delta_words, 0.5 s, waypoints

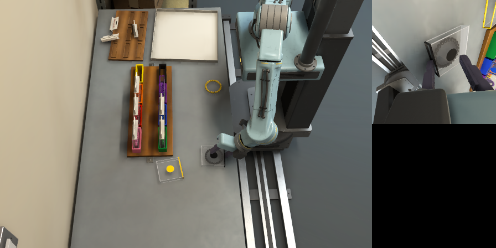R 140 1265 668, -52 85 1, -85 -52 1, 46. Base. Camera 1281, 0 85 53, 100 0 0

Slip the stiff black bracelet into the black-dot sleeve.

R right 6 away 10 tipleft 22 close 28 B500500500
